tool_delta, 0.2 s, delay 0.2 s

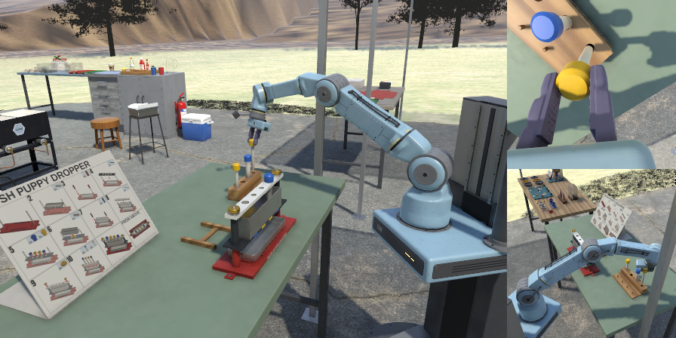R -20 414 1533, -28 94 -20, -58 0 81, 27. Camera 596, -1 33 94, 100 2 0

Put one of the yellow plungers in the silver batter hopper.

R543477425500500500490
